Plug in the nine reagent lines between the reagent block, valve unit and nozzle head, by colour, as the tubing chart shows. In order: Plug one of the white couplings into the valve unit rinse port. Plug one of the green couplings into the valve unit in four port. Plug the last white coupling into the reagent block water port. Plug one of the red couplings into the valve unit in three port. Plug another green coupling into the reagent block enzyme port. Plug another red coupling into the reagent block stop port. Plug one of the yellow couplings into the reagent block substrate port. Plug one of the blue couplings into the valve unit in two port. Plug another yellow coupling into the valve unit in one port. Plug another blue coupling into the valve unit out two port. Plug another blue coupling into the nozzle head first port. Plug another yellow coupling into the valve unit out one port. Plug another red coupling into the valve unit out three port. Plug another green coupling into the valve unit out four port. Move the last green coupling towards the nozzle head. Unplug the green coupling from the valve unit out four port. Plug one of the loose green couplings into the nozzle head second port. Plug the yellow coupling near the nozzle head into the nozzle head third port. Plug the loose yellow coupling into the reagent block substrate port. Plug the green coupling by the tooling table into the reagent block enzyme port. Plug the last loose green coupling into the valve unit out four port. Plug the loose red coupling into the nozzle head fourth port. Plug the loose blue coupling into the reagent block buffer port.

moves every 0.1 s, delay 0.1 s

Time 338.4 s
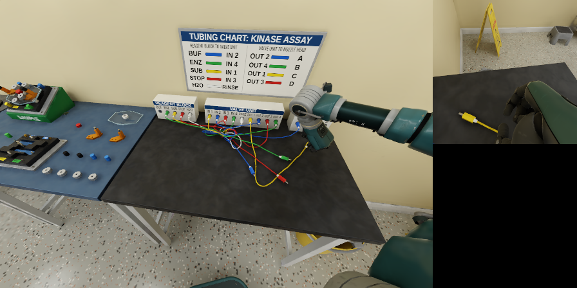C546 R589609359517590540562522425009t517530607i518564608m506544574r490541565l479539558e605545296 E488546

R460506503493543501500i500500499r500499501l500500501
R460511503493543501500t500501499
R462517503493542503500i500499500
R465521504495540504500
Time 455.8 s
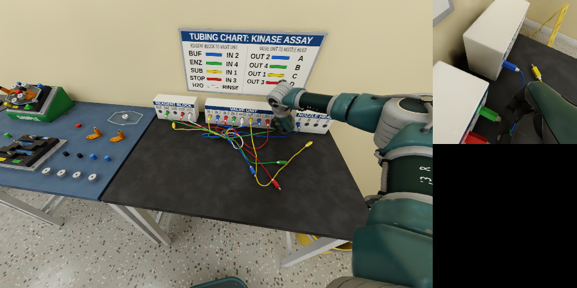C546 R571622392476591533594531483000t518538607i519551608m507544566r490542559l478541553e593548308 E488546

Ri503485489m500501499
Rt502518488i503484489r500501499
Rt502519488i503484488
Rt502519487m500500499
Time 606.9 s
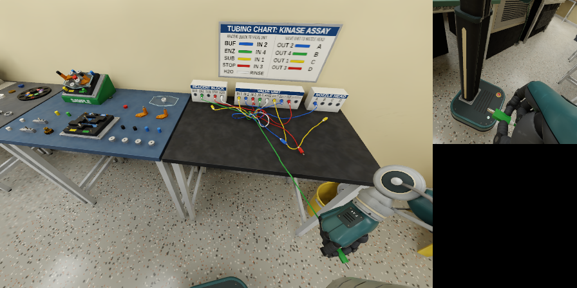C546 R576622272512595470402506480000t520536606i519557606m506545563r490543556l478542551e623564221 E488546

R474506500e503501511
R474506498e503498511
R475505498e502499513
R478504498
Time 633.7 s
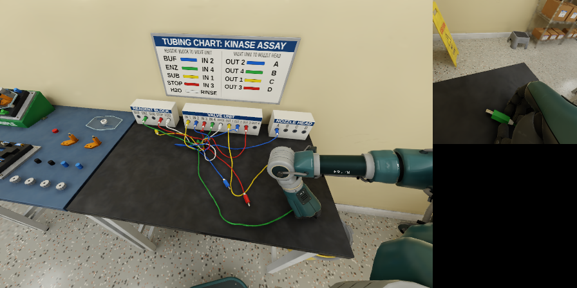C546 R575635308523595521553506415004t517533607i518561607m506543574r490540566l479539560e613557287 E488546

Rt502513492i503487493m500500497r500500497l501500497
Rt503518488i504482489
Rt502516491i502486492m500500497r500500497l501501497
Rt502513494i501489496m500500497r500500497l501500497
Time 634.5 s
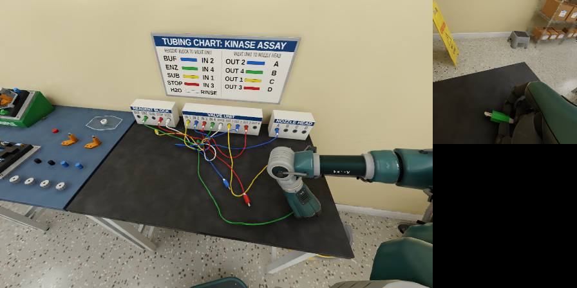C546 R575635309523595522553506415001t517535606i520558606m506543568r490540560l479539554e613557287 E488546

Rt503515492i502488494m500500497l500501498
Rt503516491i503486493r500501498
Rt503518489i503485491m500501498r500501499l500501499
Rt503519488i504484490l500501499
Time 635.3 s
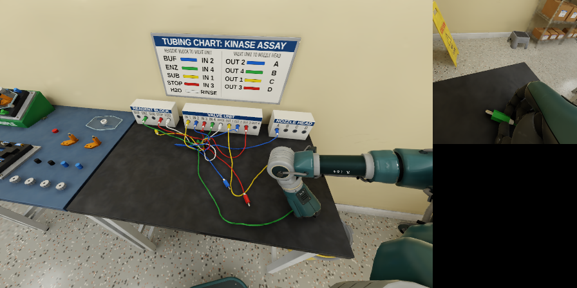C546 R575635309523595521553506415001t518536605i519557606m506545563r490542556l478541551e613557287 E488546

R499485499t503518490i504484491r500501499
R499479499501499500500t502514493i502487494m500501499l500501499
R497477497500496500500t502509496i502491496m500501498
R491477496500486500500i500492496m500500499
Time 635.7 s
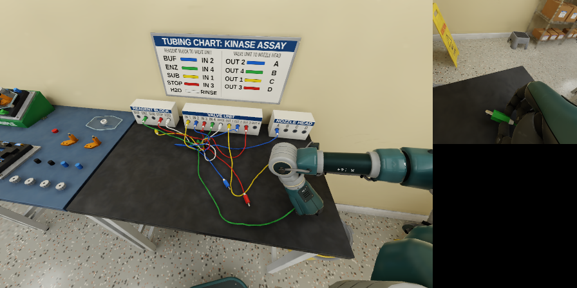C546 R575629308522595522554507416001t517535606i522557607m506545562r490543555l478542550e614555285 E488546

R486478494500475500500
R483480493501469499500
R482483492501469499500
R487489495500478500500m500500501e498493502
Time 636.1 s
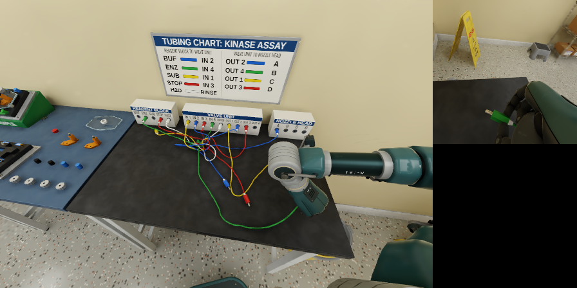C546 R569620306513595529580507441002t518534607i519557607m506545562r490543555l478542550e613554286 E488546

R494495498t502513493i502490495l501499501e499495500
R499499499500498500500t502512494i502491496
Rt501510494i501492496
Rt501510495i501492496
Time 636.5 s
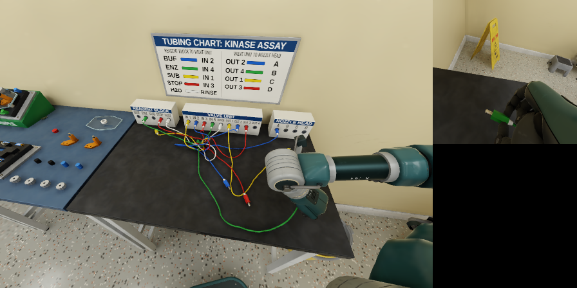C546 R566618306509595530588507453002t518534607i519557607m506545563r490543555l478542551e613552286 E488546

hold
hold
B500504502
B499511506
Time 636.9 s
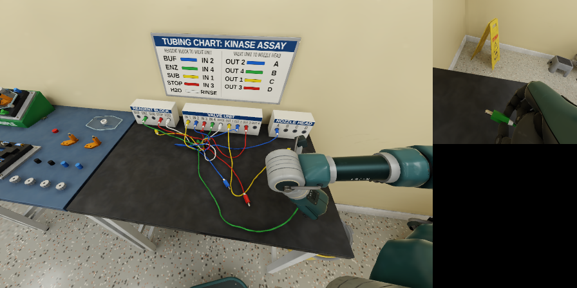C546 R566618306509595530588507453002t518534607i519557607m506545563r490543555l478542551e613552286 E488546

B498521512
R496498499500500499500 B496530518
B495539523
B494547527
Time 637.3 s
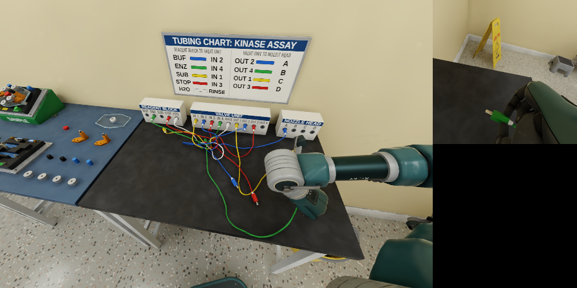C546 R565618306509595530588507453002t518534607i519557607m506545563r490543555l478542551e609552287 E488546

B493554531
B492559534
R499500498 B492563537
B491566539
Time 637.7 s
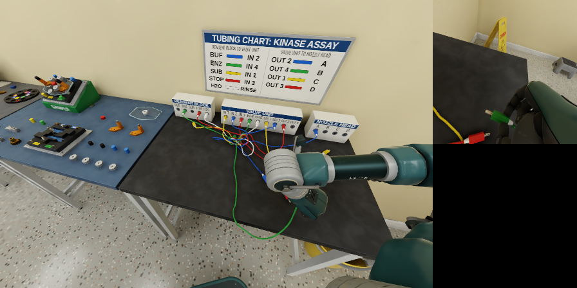C546 R566618306509595530588506453002t518534607i519557607m506545563r490543555l478542551e608552287 E488546

B490569541
B490570541
B490570541
B491568540
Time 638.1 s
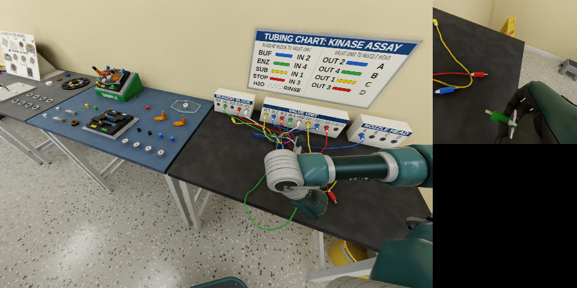C546 R566618306509595530588506453002t518534607i519557607m506545563r490543555l478542551e608552287 E488546

B491565538
B492561536
B492556533
B493549529
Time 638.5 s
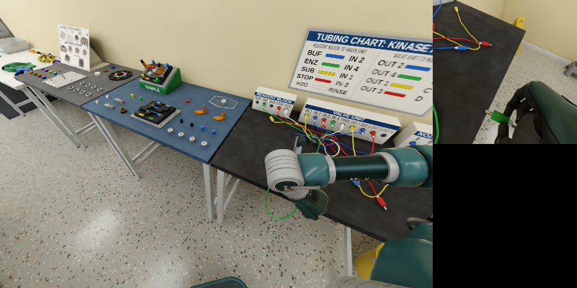C546 R567618306509595530588506453002t518534607i519557607m506545563r490543555l478542551e610552287 E488546

B495542524
B496534520
B497525515
B498516510
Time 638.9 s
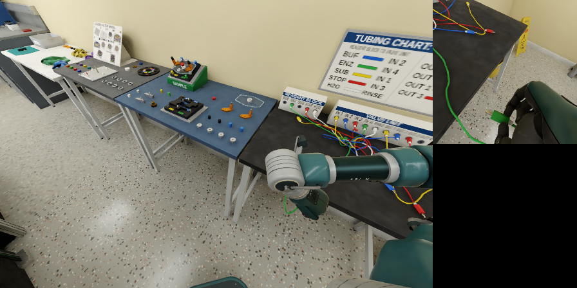C546 R567618306509595530588506453002t518534607i519557607m506545563r490543555l478542551e613552286 E488546

hold
hold
hold
B500501500
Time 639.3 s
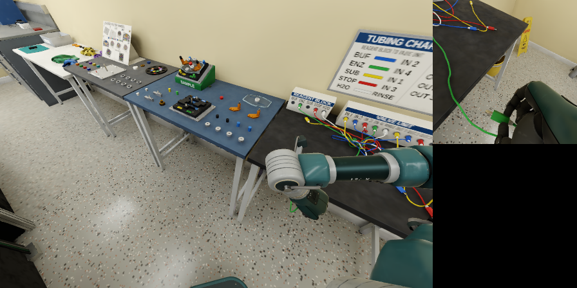C546 R567618306509595530588507453002t518534607i519557607m506545563r490543555l478542551e613552286 E488546

hold
hold
hold
hold
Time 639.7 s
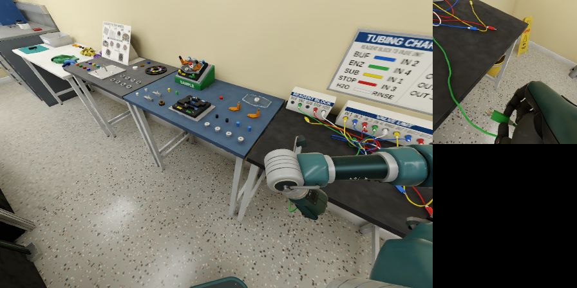C546 R566618306509595530588506453002t518534607i519557607m506545563r490543555l478542551e613552287 E488546

hold
hold
hold
hold
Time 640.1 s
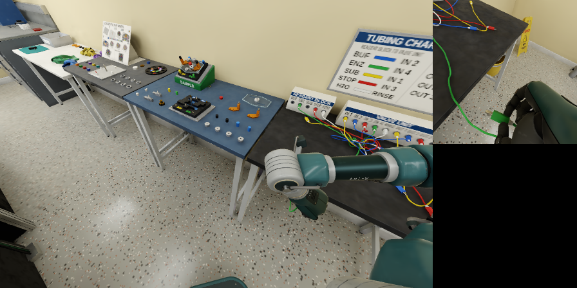C546 R566618306509595530588506453002t518534607i519557607m506545563r490543555l478542551e613552287 E488546

R496494511498499500500
R494488523497498500500
R491484535495498500500
R490481541494497500500e487484517
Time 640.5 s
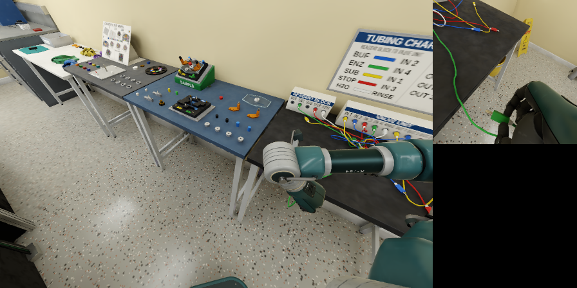C546 R565615312509596527589505454002t518534607i519557607m506545563r490543555l478542551e610550291 E488546

R489479544494497500500e482481520
R488479543495495500500t502512494i502490495e481480519
R486482539495489499500t502515492i502488493e481477517
R485485535496481499500t502517490i503486492e483479513
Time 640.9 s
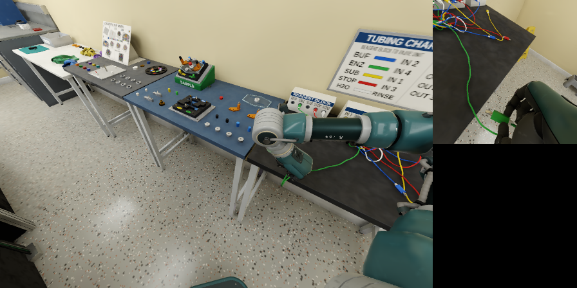C546 R560607331507598519591501460002t518534607i519557607m506545563r490543555l478542551e601541299 E488546

R484489527499474500500t503518489i501485490e490487506
R485493519500469500500t504519488i498483489e498494500
R485495515501467500500t505520488i503482488e502497497
R484496516501466500500e504498495
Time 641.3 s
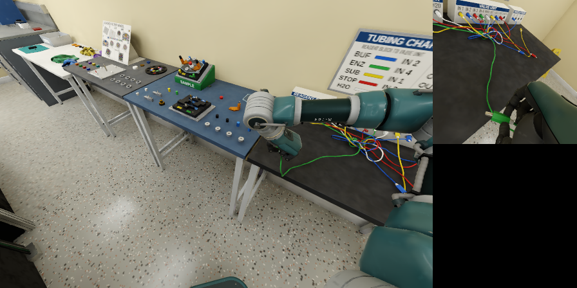C546 R554603342500599517600500498001t517535606i519557607m506545563r490543555l478542551e599537301 E488546

R484496516501466500500
R484496515501467500500
R483496515501467500500
R481498513501468501500
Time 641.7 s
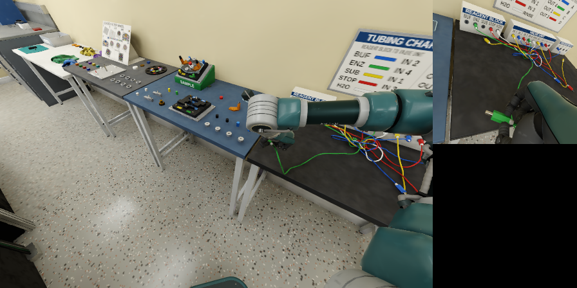C546 R547601349492598515589500545001t517535606i519557607m506545563r490543555l478542551e602537298 E488546

R478502509501470502500
R476506504502472503500
R474509501502474504500
R473511499502475505500
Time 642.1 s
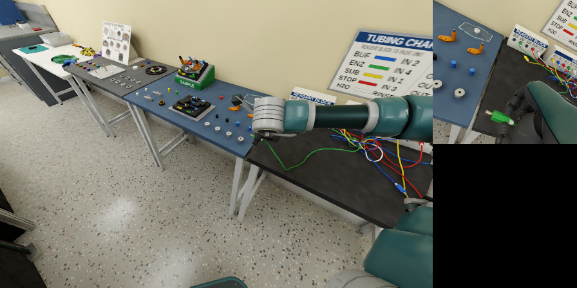C546 R537603353484598512562501579001t517535606i519557607m506545563r490543555l478542551e604539296 E488546

R472512499501475506500
R472511499500475506500
R473511499500475505500
R473511499500475505500
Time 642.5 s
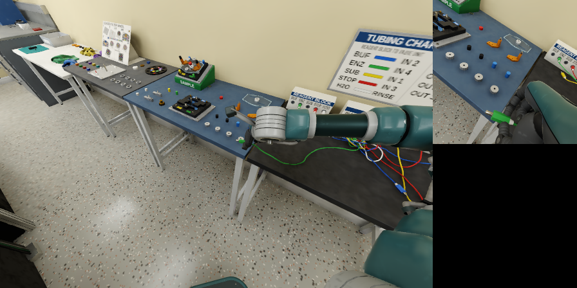C546 R526608353474596504529503596001t517535606i519557607m506545563r490543555l478542551e605543295 E488546

R472512499499475505500
R473511499498476505500
R476510499498480505500e494500507
R481507499499484504500
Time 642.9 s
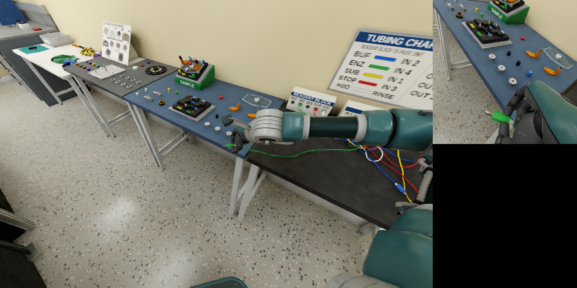C546 R514613353469595492493506600001t517535606i519557607m506545563r490543555l478542551e603544298 E488546

R489503499500491502500
R496501499500497501500t504518489i503484490
R499500498t504514493i503488493m500500499l500501499
Rt503509496i501492496r500501499
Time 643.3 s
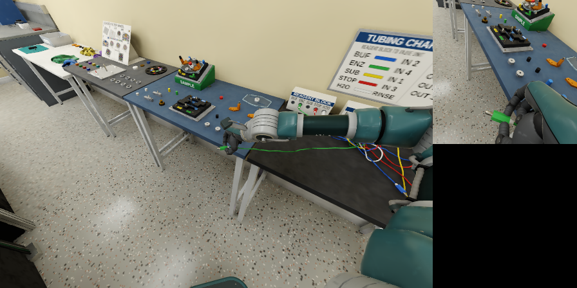C546 R511614353468594488481506598001t517535606i519557607m506545563r490543555l478542551e602544299 E488546

hold
hold
Rr500500501l500499501
R499500498499500500500
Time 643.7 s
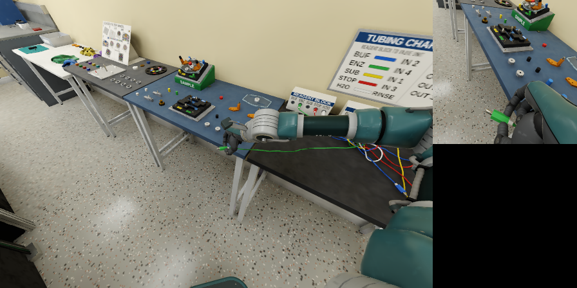C546 R511614353467594488482506598002t519534607i519557607m506545562r490544555l478543550e602544299 E488546

hold
hold
E499499
E486495
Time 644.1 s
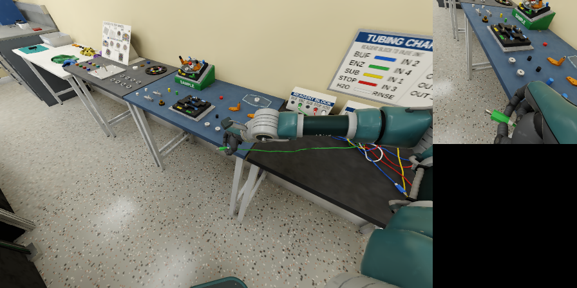C546 R511614353467594487482507598002t519534607i519557607m506545562r490544556l478542551e602544299 E488546

E458487
E425478
E400470
E394468
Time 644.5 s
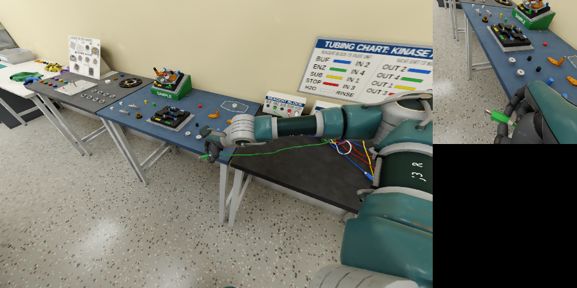C542 R480616350471594480458507590002t519534607i519557607m506545562r490544556l478542551e582545321 E474542

E408472
E439482
hold
hold
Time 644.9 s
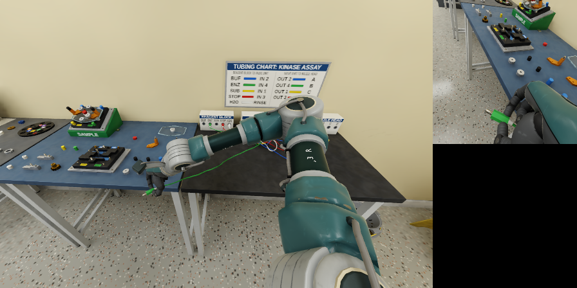C536 R444618336479594472432507573002t519534607i519557607m506545562r490544556l478542551e550547341 E456536

hold
hold
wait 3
R499500497
R497500495
